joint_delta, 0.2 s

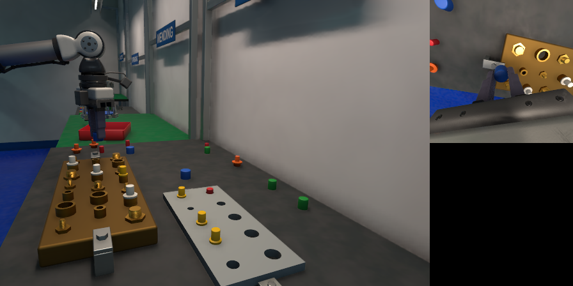R joints -85 95 79 92 85 100 149, 667 339 102, 2 1 -100, 38 -92 0, 25. Torso joints 587. Base. Camera 623 -459 256, 43 87 -23, 90 -44 3

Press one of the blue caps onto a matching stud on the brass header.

R475504486602469504501475
